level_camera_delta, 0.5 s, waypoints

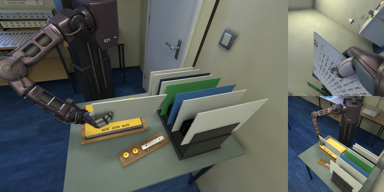R -117 443 350, 89 -25 38, 38 -4 -92, 0, tips 13 33 104, 17 47 105, 4 44 105, -11 40 102, -23 42 92. Base. Camera 660, 4 70 72, 100 -6 0

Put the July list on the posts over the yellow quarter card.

R441522554567504519500t501513495i500492497m500499500r501499499l500501500 B500500500
